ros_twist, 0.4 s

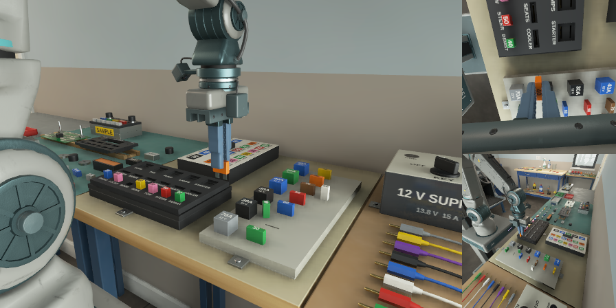R 399 10 111, 0 -1 -100, 100 1 0, 8. Base. Camera -12 -294 275, 79 54 -29, 57 -82 0

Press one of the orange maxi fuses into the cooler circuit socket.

twist: {linear: {x: -0.001, y: 0.120, z: -0.070}, angular: {x: 0.00, y: 0.00, z: 0.00}}
gripper: {position: 0.000}
cmd_vel: {linear: {x: 0.000, y: 0.000}, angular: {z: 0.000}}
